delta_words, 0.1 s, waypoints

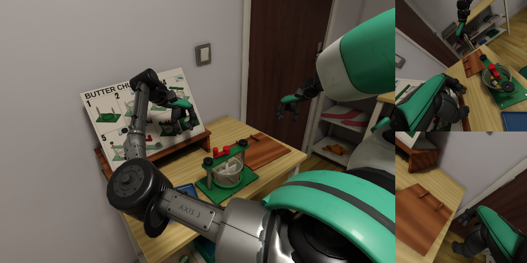R 345 477 830, -1 100 0, -57 0 82, 44, tips 15 17 124, 23 77 126, 6 76 125, -10 40 66, -22 39 59. L -75 384 652, 0 100 0, -75 0 -66, 28, tips 15 -25 124, 24 -68 126, 6 -69 126, -10 -40 66, -21 -39 59. Base. Camera 601, -4 52 85, 100 8 0

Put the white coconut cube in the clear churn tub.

R right 0 tipleft 1 close 1t500500500i500500500m500500500r500501499l501500499 L left 6 up 6 away 2 tipaway 0 open 1t500501500i500500500m500500500r500500500l501500500 B500500500
